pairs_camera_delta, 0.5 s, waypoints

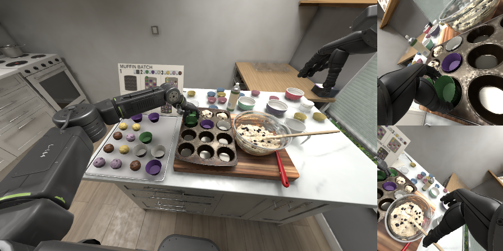R 320 -113 323, 0 72 70, 11 -70 71, 81, tips 13 -10 103, 18 89 104, 3 90 105, -11 90 102, -24 88 86. L 11 -30 653, -1 72 70, -86 36 -37, 58, tips 12 -5 104, 20 -76 105, 5 -75 105, -9 -35 48, -18 -35 44. Base. Camera 1438, 0 -71 -70

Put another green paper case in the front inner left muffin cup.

R: position x=+0 y=+0 z=+0 | L: position x=-2 y=+7 z=+5 grip=+1 thumb thumb_x=+0 thumb_y=+1 thumb_z=+0 index index_x=+0 index_y=-1 index_z=+0 middle middle_x=+0 middle_y=-1 middle_z=+0 ring ring_x=+0 ring_y=+0 ring_z=+0 little little_x=+0 little_y=+0 little_z=+0 | base forward=+0 left=+0 turn_left=+0.0
